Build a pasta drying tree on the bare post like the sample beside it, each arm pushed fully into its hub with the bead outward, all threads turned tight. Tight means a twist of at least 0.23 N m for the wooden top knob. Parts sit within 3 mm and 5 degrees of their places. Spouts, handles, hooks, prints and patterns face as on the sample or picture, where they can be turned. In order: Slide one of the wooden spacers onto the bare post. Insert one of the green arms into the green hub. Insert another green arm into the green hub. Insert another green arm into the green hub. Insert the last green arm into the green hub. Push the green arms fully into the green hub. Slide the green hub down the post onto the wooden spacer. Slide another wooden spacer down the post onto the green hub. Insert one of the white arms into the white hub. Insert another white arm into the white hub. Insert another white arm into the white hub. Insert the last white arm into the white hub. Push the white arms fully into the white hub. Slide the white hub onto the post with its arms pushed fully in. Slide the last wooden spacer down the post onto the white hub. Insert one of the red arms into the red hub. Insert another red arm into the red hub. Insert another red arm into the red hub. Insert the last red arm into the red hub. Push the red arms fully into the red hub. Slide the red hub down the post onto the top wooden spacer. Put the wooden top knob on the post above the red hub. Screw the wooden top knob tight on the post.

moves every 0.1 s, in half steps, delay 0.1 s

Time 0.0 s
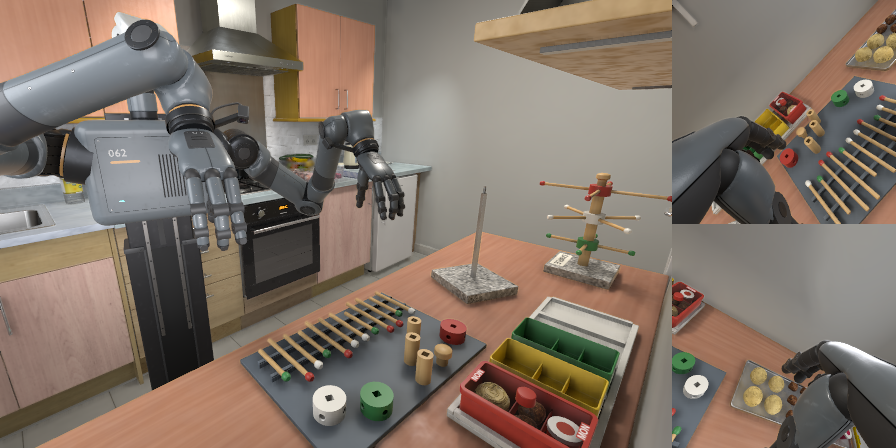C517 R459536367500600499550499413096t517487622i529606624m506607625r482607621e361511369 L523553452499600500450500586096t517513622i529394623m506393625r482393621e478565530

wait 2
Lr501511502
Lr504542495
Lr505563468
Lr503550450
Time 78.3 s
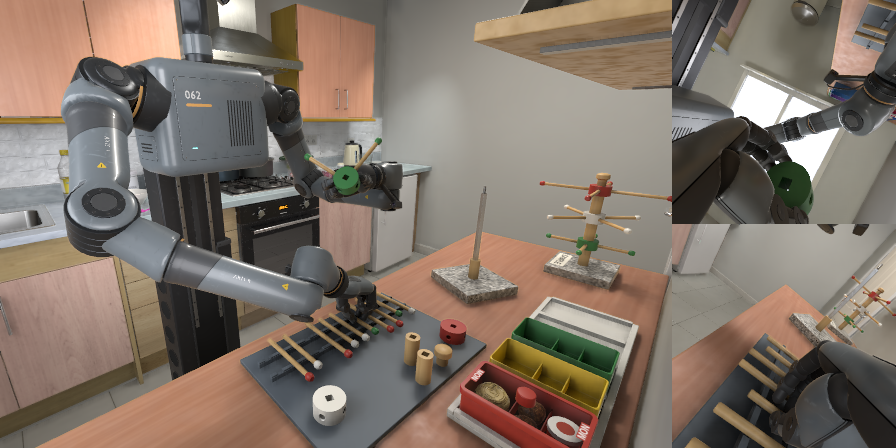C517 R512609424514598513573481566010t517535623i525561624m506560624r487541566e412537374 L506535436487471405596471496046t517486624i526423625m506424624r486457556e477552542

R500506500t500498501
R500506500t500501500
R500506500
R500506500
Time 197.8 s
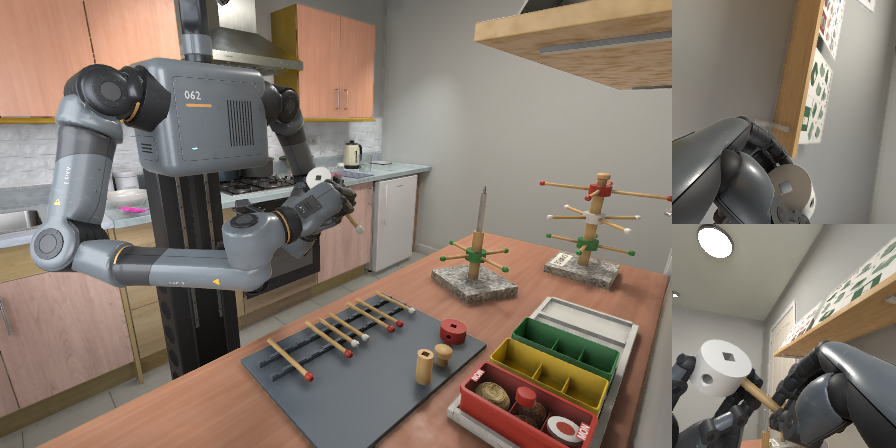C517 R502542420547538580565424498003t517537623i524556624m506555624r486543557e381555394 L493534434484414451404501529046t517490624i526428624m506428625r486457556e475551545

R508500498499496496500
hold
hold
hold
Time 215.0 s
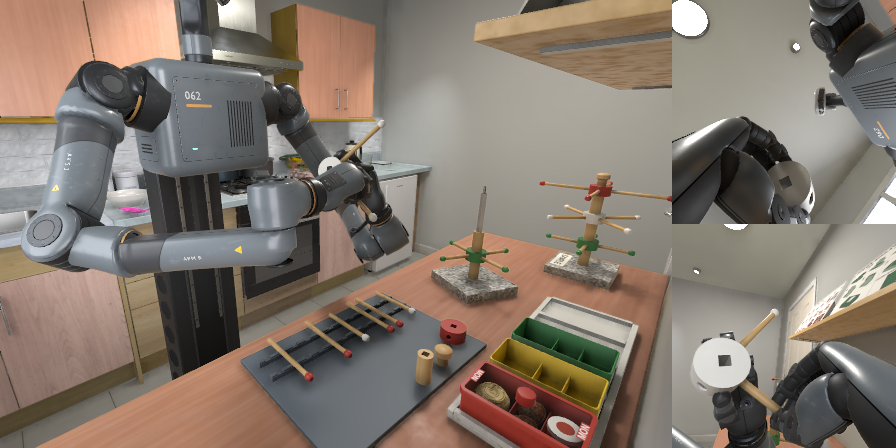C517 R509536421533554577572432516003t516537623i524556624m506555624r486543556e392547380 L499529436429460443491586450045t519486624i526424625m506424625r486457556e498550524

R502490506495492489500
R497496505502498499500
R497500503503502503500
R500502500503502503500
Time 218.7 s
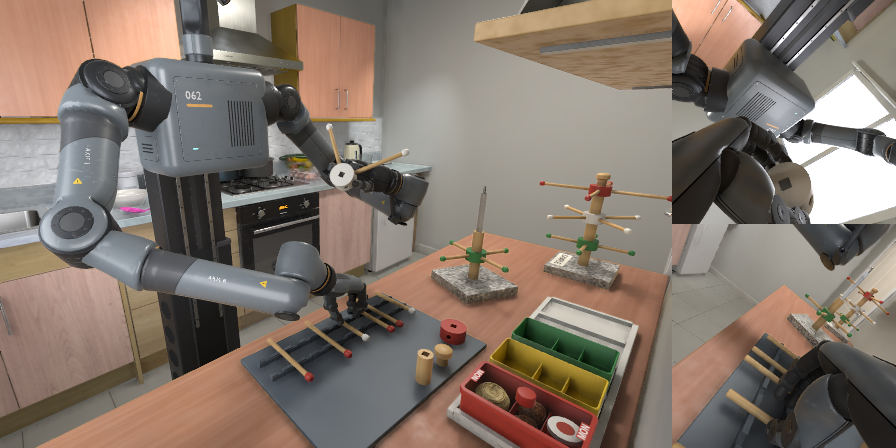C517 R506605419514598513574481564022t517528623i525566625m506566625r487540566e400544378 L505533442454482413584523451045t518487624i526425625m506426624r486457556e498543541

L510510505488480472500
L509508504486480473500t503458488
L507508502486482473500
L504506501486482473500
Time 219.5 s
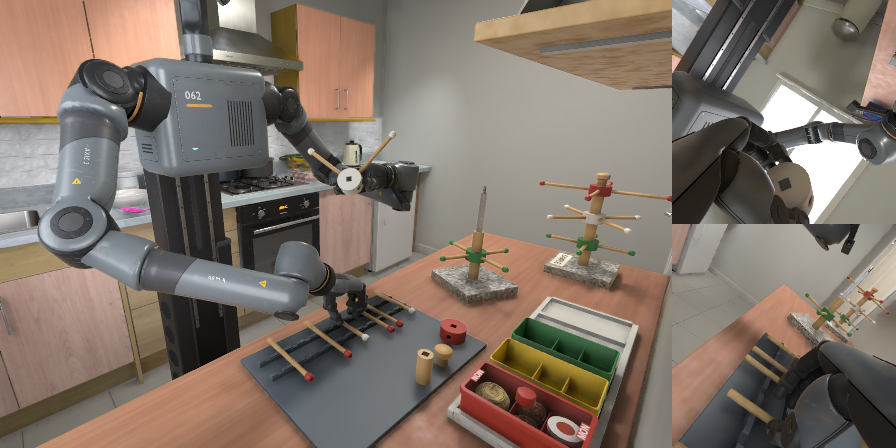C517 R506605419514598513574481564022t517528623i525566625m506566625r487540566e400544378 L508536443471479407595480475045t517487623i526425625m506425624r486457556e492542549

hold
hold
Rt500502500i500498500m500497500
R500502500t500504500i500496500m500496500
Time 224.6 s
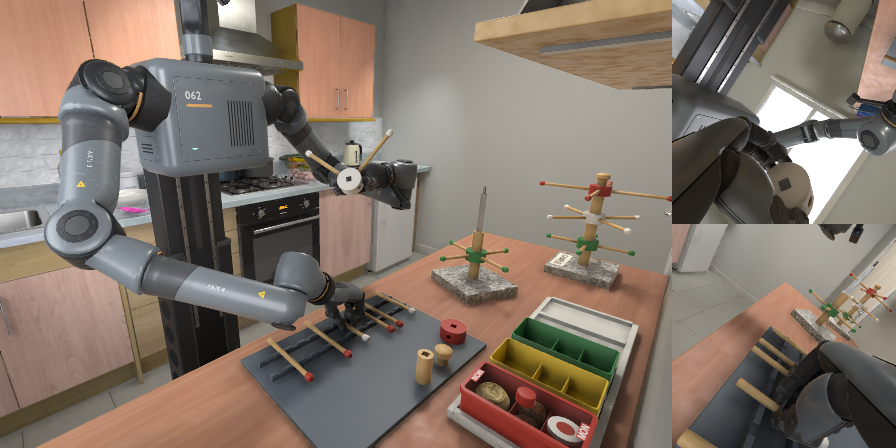C517 R506610419514598513574481564003t516538623i524557625m506557624r487540560e400545380 L508536443472479406595478476045t517487623i526425625m506425625r486457556e491542549

R500476500501498498500
R498464501503498497500
R501448498513500496500r500501499
R508432498526500495500
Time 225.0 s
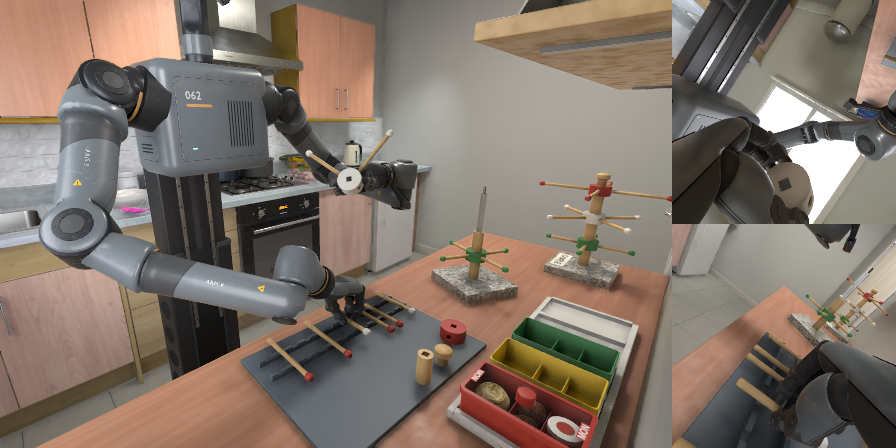C517 R506605419515598514574479565003t516538623i524557625m506557624r487541557e399544378 L508536443472479406595478476045t517487623i526425625m506425625r486457556e491542549

R515418500533500491500
R523408502537500489500
R530402502535500490500
R534400503533498491500
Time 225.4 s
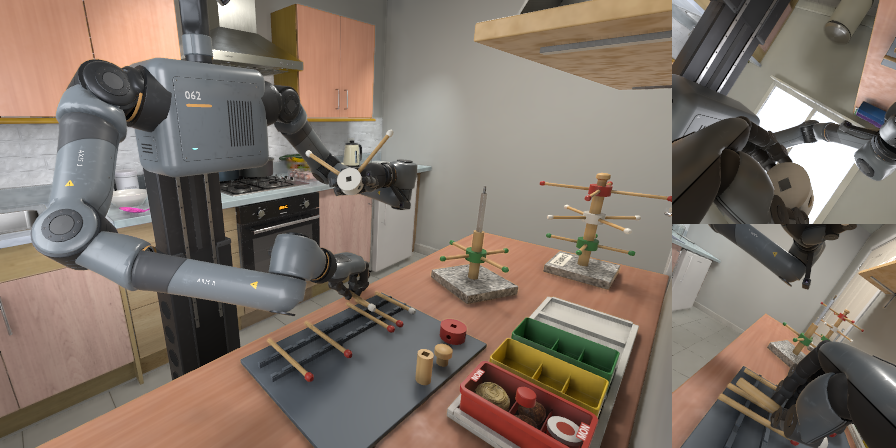C517 R510585420522590538571459557003t516538623i524557625m506557624r487542557e398545379 L508536443472479406595478476045t517487623i526425625m506425625r486457556e491542549

R536400502531498491500
R538400502529498492500
R540402503529498492500
R542402507529498494500e544498514
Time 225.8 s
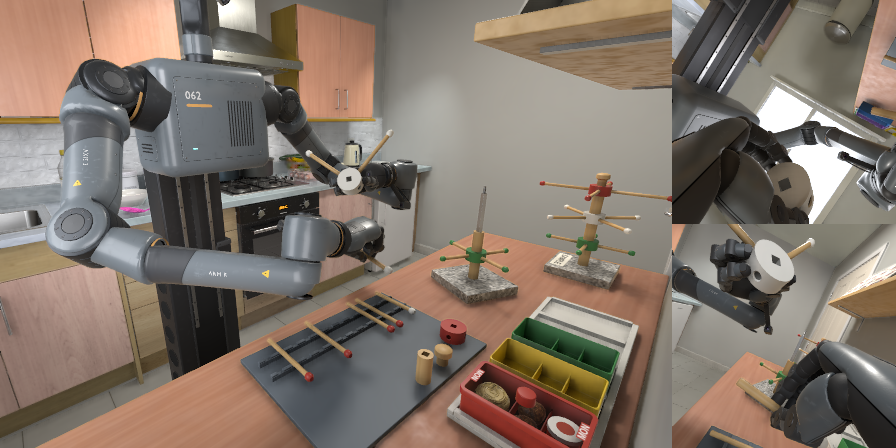C517 R518563421526578557567443547003t516538623i524557625m506557624r487542557e405544379 L508536443472479406595478476045t517487623i526425625m506425625r486457556e491542549

R537410512529498494500
R529422521531496491500
R517448522527496492500
R506474519519498494500t508537479i498477489r500501500
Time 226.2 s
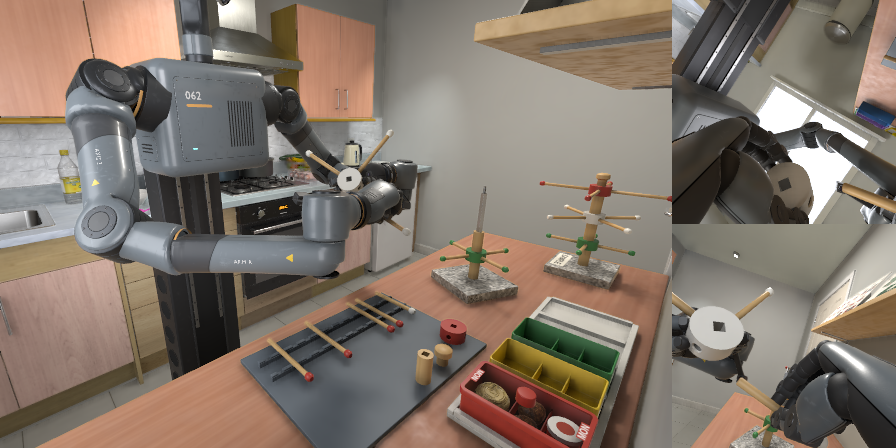C517 R524546424528564572564432536003t516538623i524557625m506557624r487542557e412544383 L508536443472479406595478477045t517487623i526425625m506425625r486457556e491542549

R498494513512500497500
hold
hold
hold
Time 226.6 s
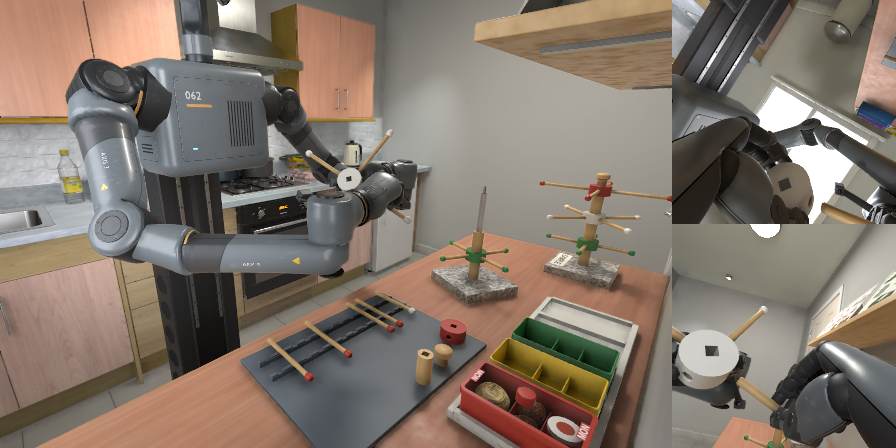C517 R525542427529556578561427530003t517538623i524557625m506557624r486543557e413546386 L508536443472479406595478476045t517487623i526425625m506425625r486457556e491542549

R498498501
R497498503
R493496504498502501500
R490494507498504499500
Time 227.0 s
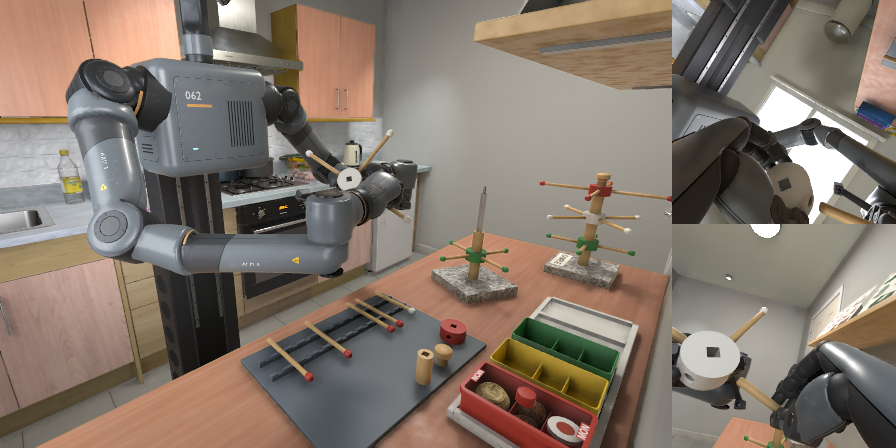C517 R525542428529556578562427530003t517538623i524557625m506557624r486543557e412546386 L508536443472479406595478476045t517487623i526425625m506425625r486457556e491542549

R490494507
R490496507498502501500
R491496505
R493496506
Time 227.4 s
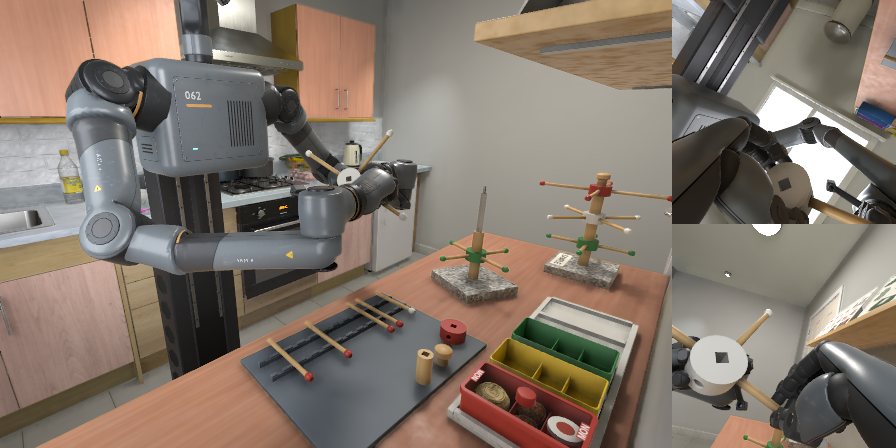C517 R523541429531557576562427530003t517538623i524557625m506557624r486543557e409547385 L508536443472479406595478476045t517487623i526425625m506425625r486457556e491542549

R493496506
R492496507
R492496507
R494496508
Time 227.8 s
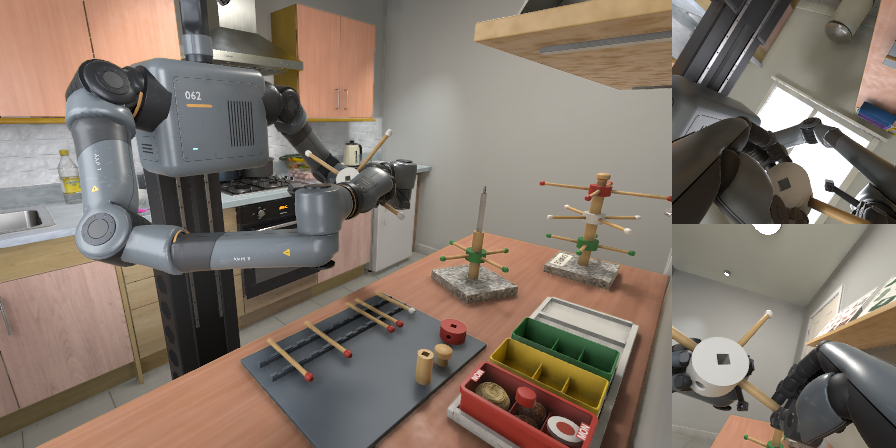C517 R522540429531557576562428529002t516538623i524557625m506557624r486543557e408547385 L508536443471479407594478476045t517487623i526425625m506425625r486457556e491542550

hold
hold
R493498506
R494496508499496498500
R495492510498492492500
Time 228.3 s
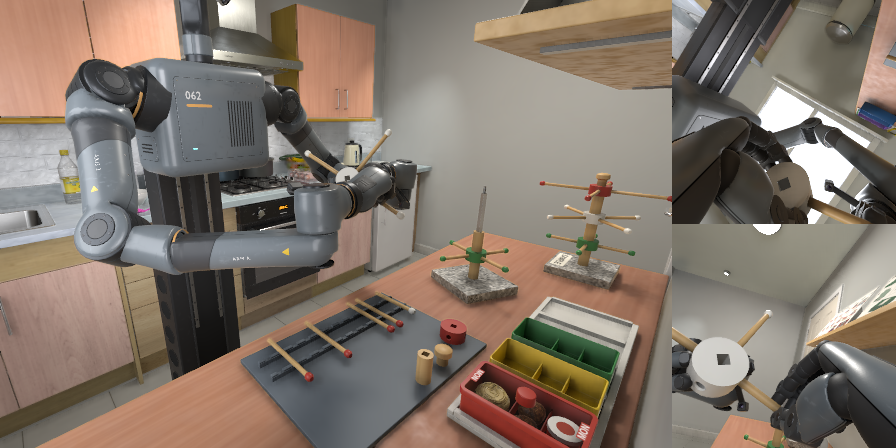C517 R521540430531558576562427530002t516538623i524557625m506557624r486543557e408547385 L508536444471479407594478476045t516486623i526425625m506424625r486457556e491542550

R499490511496488485500t509537480
R501490510495486483500
R501490510496488487500
R494496508500498500500
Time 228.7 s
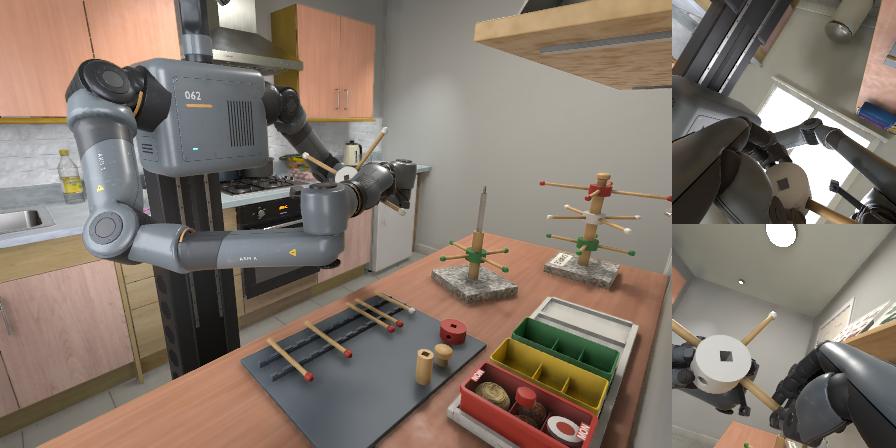C517 R522539430531557576552423536002t517538623i524557625m506556624r486543557e411546386 L508536444471478407594478476045t514486623i526425625m506424625r486457556e491542550

R488502503506508513500 Lt510460488
R484506503508512521500
R484506503511514522500
R487504504510514520500
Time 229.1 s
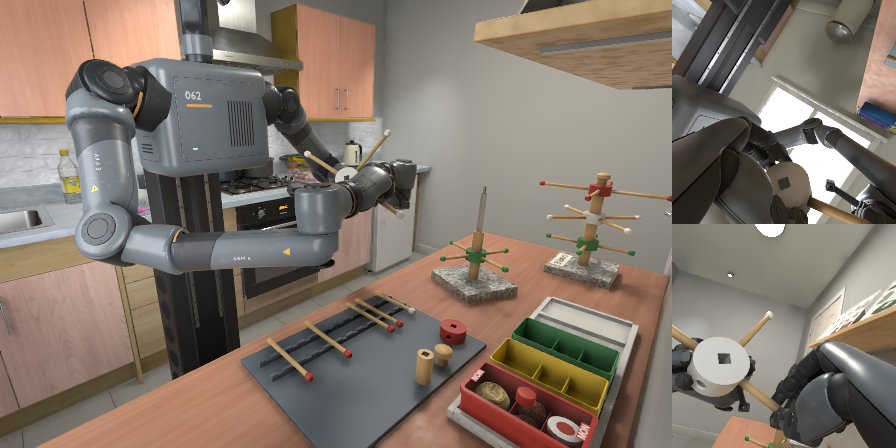C517 R521540430531558576563428529002t516538623i524557625m506557624r486543557e408547385 L507536444471478407594478476045t517486623i526424625m506424625r486457556e491542550

R489504505506510515500
R494496508502500501500
R498490509497490488500
R503486512493484481500
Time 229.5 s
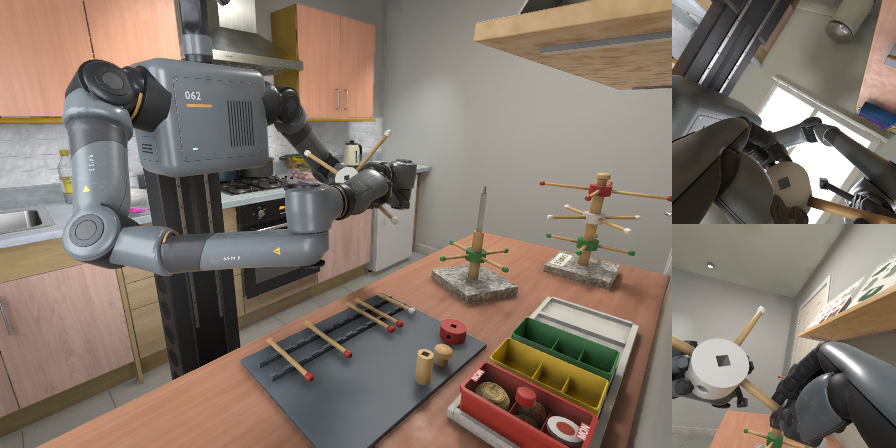C517 R520541429532557576567430525002t517538623i524557625m506556624r486543557e405547384 L508536444471478407594478476045t516486623i526424625m506424625r486457556e491542550

R503486512493482481500
R502492508497490490500i498476488m500484491
R499496504502498499500
R498500501503502503500e498504507
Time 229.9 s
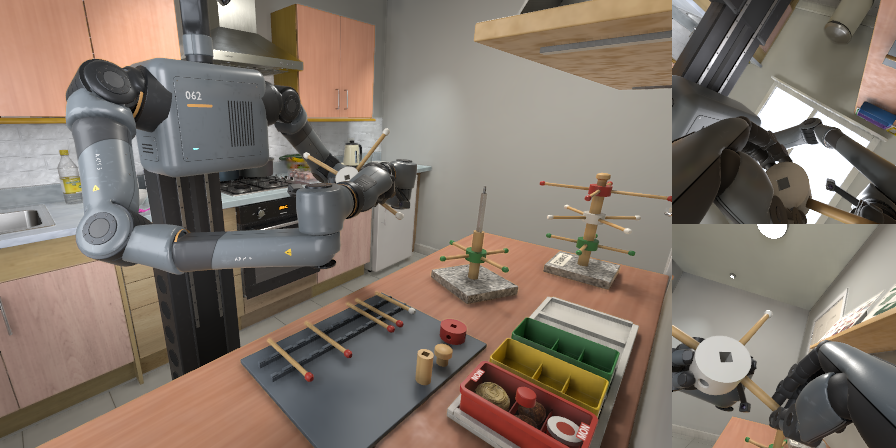C517 R522540430531557576560426531002t517538623i524557625m506556624r486543557e408547385 L508536444471478407594477476045t516486623i526424625m506424625r486457556e491542550

R499500498e500504506
R500500500501500502500
hold
hold
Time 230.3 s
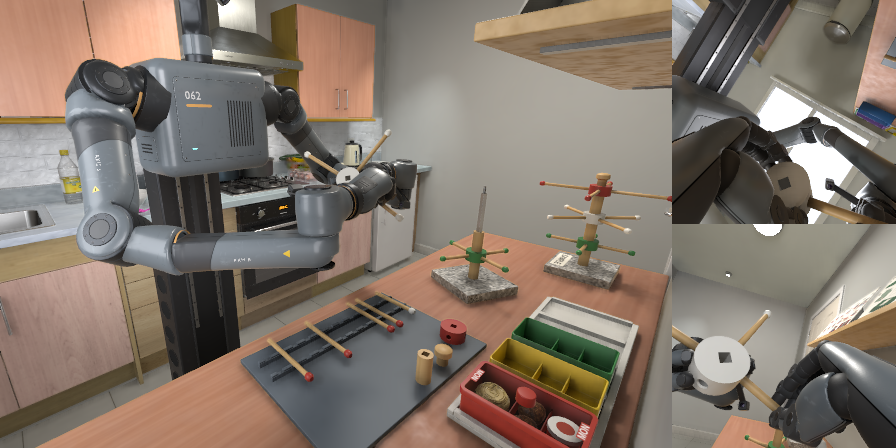C517 R522541429531557576562427530002t517538623i524557625m506556624r486543557e408547385 L508536443472478407594477476045t517486623i526424625m506424625r486457556e491542550

hold
R493492506496498495500
R490486509493498490500
R495486512494492485500
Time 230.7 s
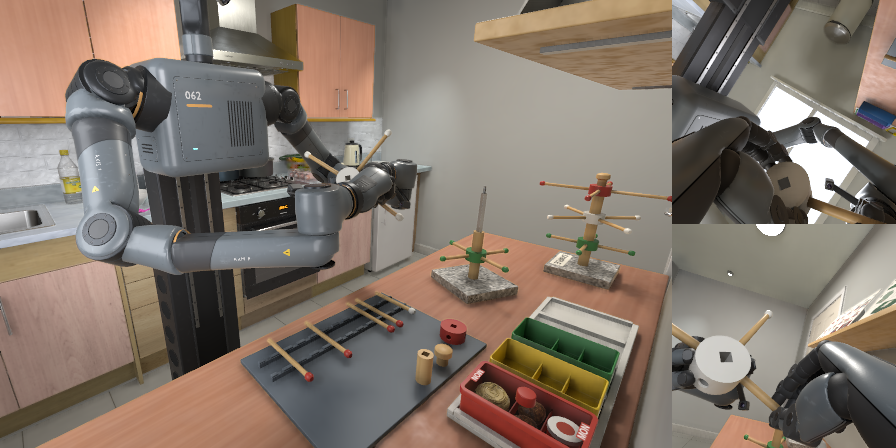C517 R521540429533558574560426532002t517538623i524557625m506556624r486543557e408547385 L508536443471478407594477476045t516486623i526424625m506424625r486457556e491542550

R499486513493488483500
R501486512493486483500
R501488510496488485500 Lt508460489i498525493
R494494508501498498500
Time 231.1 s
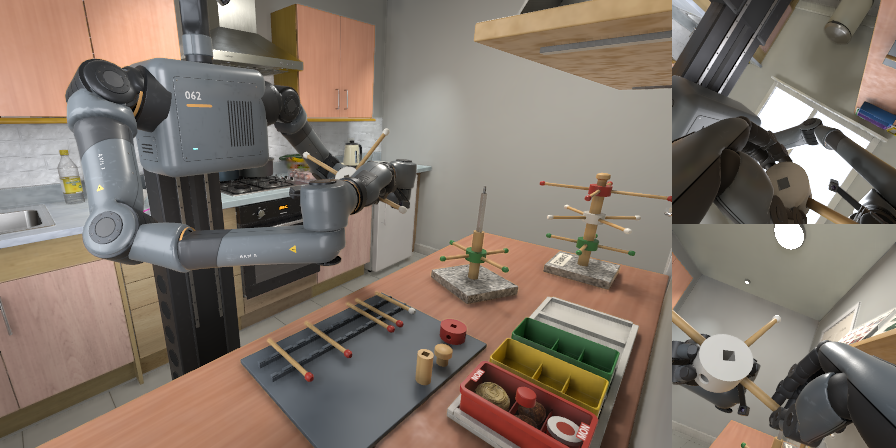C517 R522538430534558574548422539002t517538623i524557625m506556624r486543557e412546386 L508536444471478407594477476045t516486623i526424625m506424625r486457556e491542550

R488502503506508513500
R484506503511514522500
R484506503511516524500
R484506503508514521500
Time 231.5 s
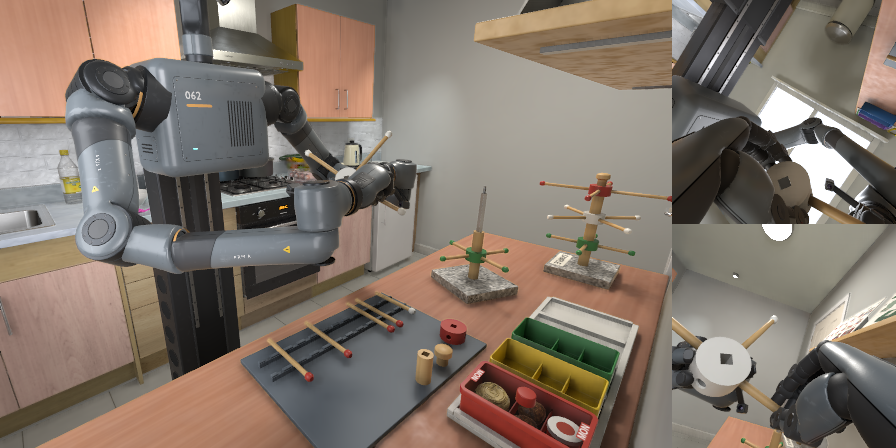C517 R521540430534558574560426531002t516538623i524556625m506557624r486543557e408547385 L507536444471478407594478476045t518486624i526424625m506424625r486457556e491542550

R487504504506508513500
R494498508502498501500
R499492511497490490500
R503486512493484483500
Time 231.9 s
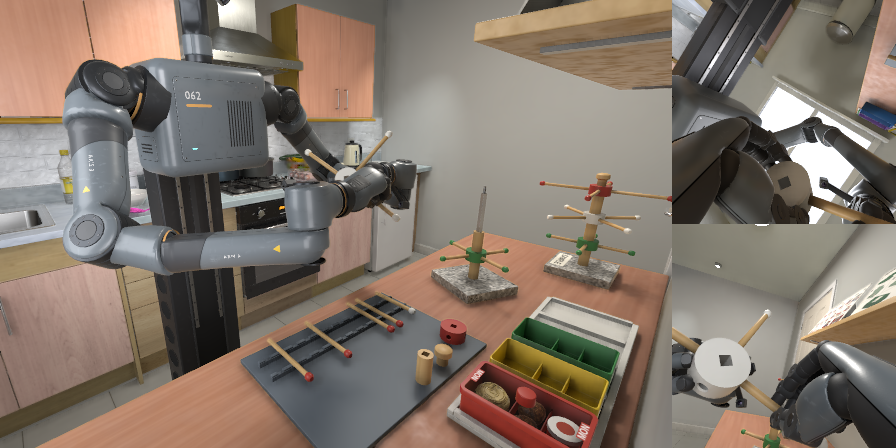C517 R520540429534559574564428528002t516538623i524557625m506556624r486543557e405547384 L507536444471478407594478475045t518486624i526424625m506424625r486457556e491542550

R503486512493482481500
R500492508497490488500
R497498505502498499500t509538479m500485492
R498500501503502503500
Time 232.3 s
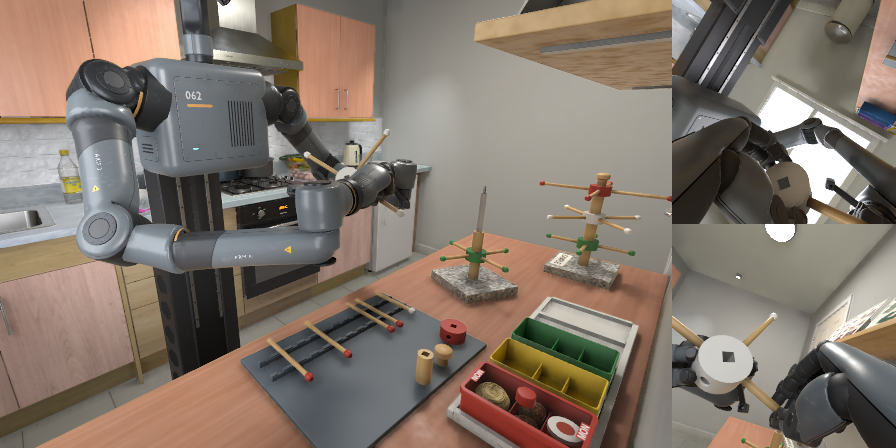C517 R521540430533558574557425534002t517538623i524557625m506556624r486543557e408547385 L508536444471478407594477476045t516486623i526424625m506424625r486457556e491542550

R500500500
R500500500501500502500
hold
hold
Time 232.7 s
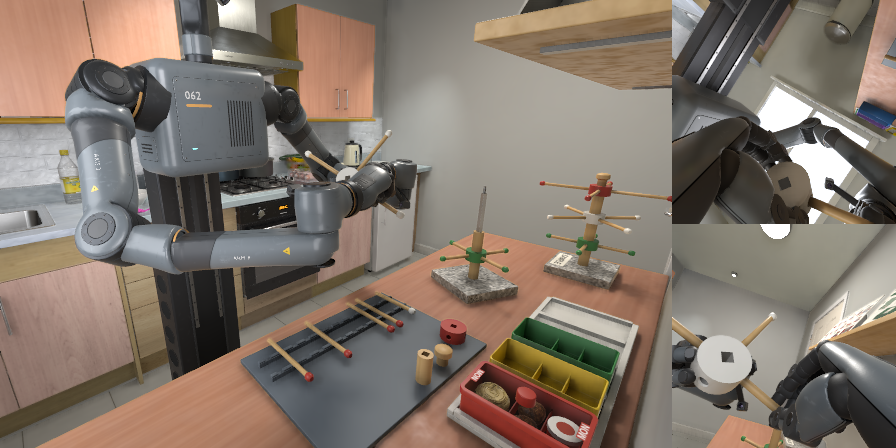C517 R522540429533559574559426532002t518538623i524557625m506556624r486543557e408547385 L508536443471479407594477476045t518486624i526424625m506424625r486457556e491542550

hold
R501498502t506530486i498482492m500489494
Rt502511497i499494498m500496499
Rt500499500i500501500m500501500
R501498502t500499500
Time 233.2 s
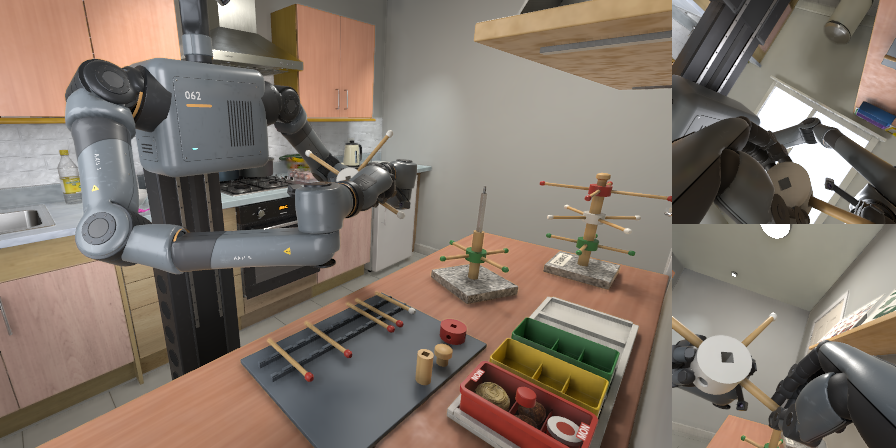C517 R522540429533559574558426533004t517537624i524557625m506556624r486543557e409547385 L508536443472479407595477476045t518487624i526424625m506425625r486457556e491542550

Rt500499500i500502500m500502500
Rt501499499i500502500m500503500
R497496497t501495499i501505500m500506500r500499501
R495492491t500492499i501507500m500508500r500499505 Lt503458488m499522492
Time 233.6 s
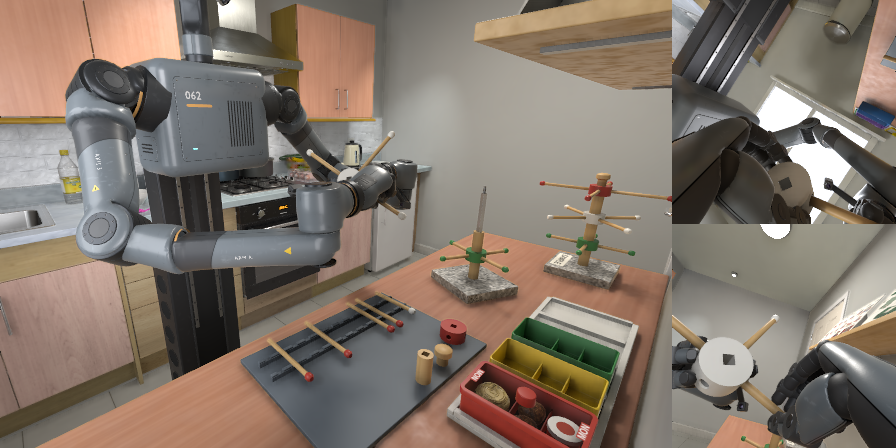C517 R522540429533558574558426533009t517533624i525559625m506559624r486543557e409547385 L508536443472479406595478477045t519487624i526425625m506426625r486457556e491542550

R492486479m500505501r500498506 L500500500499498496500
R488480472t499497500r500498506 L500500500497496490500
R486482465497496511500m500501500r500499505e501480475 L501500504497494482500
R489490462492490521500 L504500505495492474500
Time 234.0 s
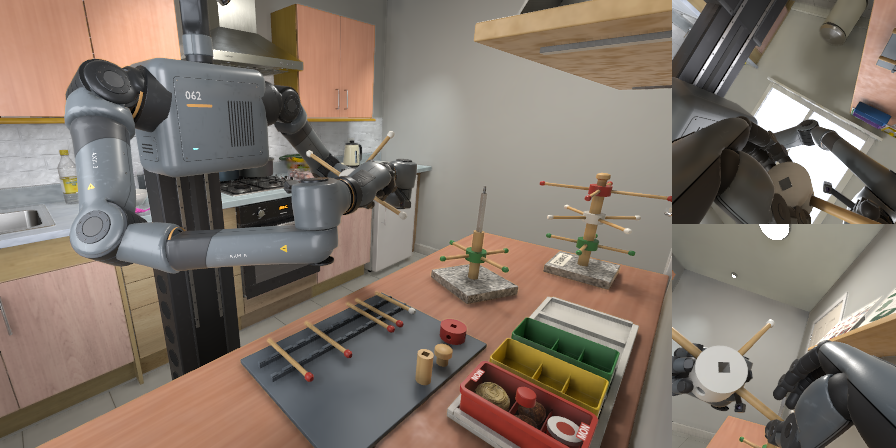C517 R520537426533559574558426533023t517526623i525566625m506566625r487541563e407546383 L509536443473479406594474478045t519487624i526425625m506426625r486457556e491541550

R496516466487488527500r500500502 L507502508492488471500
R504546476482490526500t500501500 L512504511491488469500
R510572493481492520500 L514504513491488467500
R517586510479494514500 L514504513491488467500t502458488i499524493
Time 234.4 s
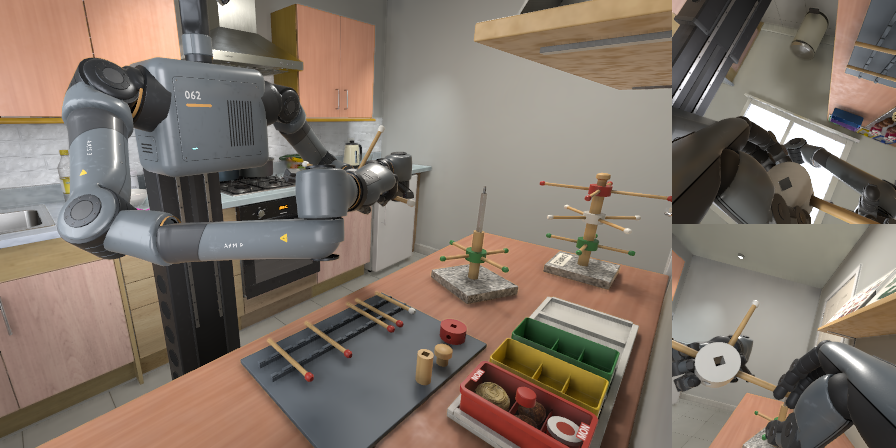C517 R519543418515571569568442545023t517527623i525566625m506566624r487540566e412537375 L511537445476479405587452488045t519487624i526425625m506426625r486457556e487539555

R522590525478496511500 L513504515489488468500
R524586533479496506500 L513504515489490468500
R526584538480498504500 L512506513489490468500
R527582542480500502500 L513506511489488470500
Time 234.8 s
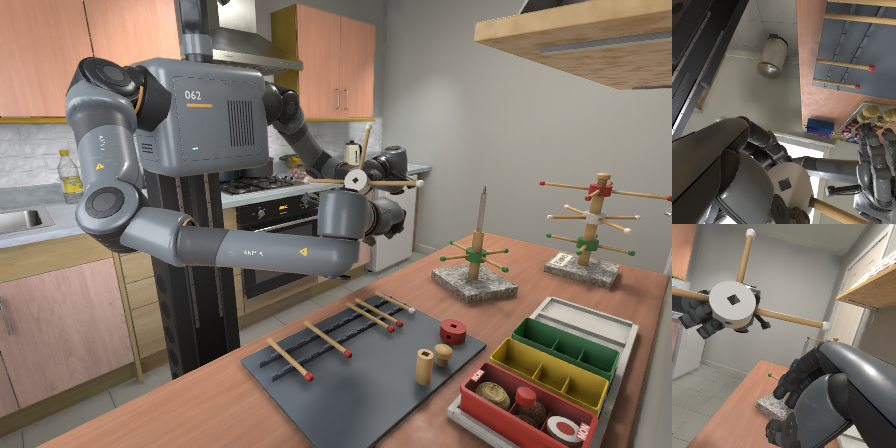C517 R523560422507580559570454554022t517527623i525566625m506566624r487540566e418536377 L513538448478477405575434499045t518487624i526425624m506426625r486457556e483539558

R526582547480502502500 L511506509487488470500
R527580549479502500500 L509506510487490468500
R525578549477502498500 L509506510487488468500
R525578551476504496500 L509506508487488470500
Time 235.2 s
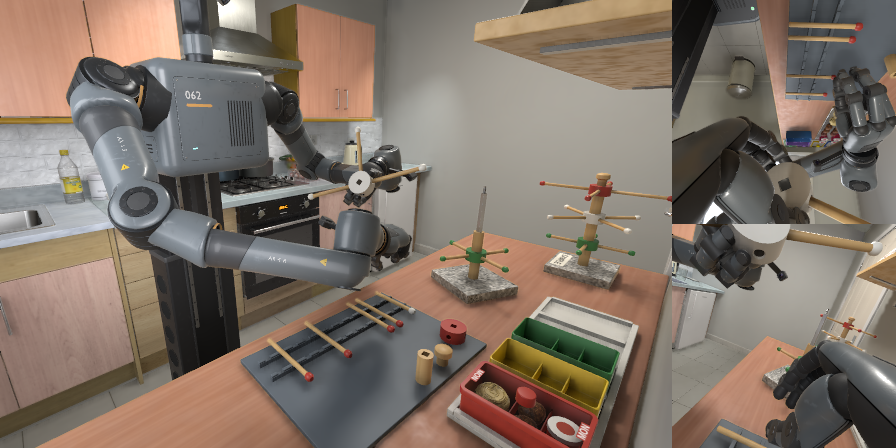C517 R529581433506589545571464561022t517527623i525566625m506566624r487540566e426538386 L516539450480473406554417512045t517487624i526425624m506426625r486457556e475540560

R525578551474506495500 L507504504487488470500
R523576550472506496500 L505504503487488468500
R519566543471506494500e521504536 L503504503485488469500
R511556532473508493500 L502504501485488471500
